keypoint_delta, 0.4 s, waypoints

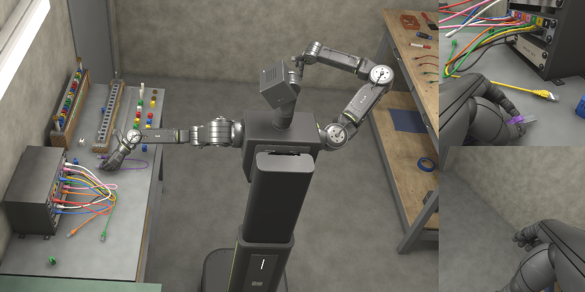R 465 1234 1715, 0 100 0, -2 0 100, 81, tips 13 -10 103, 18 89 104, 3 90 105, -11 90 102, -24 88 86. L -398 1569 1373, -72 69 6, 8 0 100, 2, tips 12 -28 104, 14 -48 105, 5 -37 57, -8 -34 52, -17 -33 47. Base. Camera 1588, 6 71 70, 100 -8 0

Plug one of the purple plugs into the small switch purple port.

R500500500500500500500500500 L523439476502503498502503507t503479492i503520491m500500496r500500497l500500498 B500500500
